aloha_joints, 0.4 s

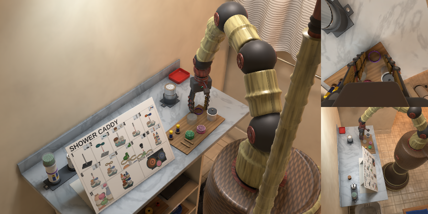R joints 48 46 30 76 0 29 -3, 444 -466 37, -1 1 -100, -71 -71 0, 60. Torso joints 412. Base. Camera -72 898 1370, 35 -65 -68, -88 -48 1
[0.845, 0.804, 0.524, 1.320, -0.004, 0.499, -0.057, 0.45, 0.412, 0.000, 0.000, 0.000]

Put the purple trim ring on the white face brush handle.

[0.843, 0.814, 0.530, 1.316, -0.012, 0.481, -0.045, 0.45, 0.412, 0.000, 0.000, 0.000]
